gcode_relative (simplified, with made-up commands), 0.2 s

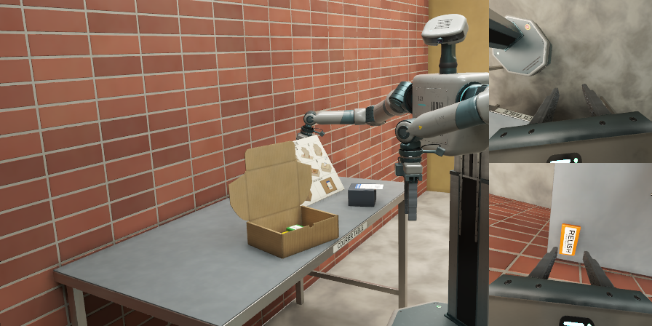R 302 -893 82, 21 -23 -95, 74 67 1, 65. L 442 320 144, 0 0 -100, 45 89 0, 60. Base. Camera 1325 1564 624, -27 -94 -20, -96 29 -6

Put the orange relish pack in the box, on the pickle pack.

T1 G91 G1 X-0.3 Y-0.1 Z-0.4 A0.1 B0.2 C0.1 S65.0
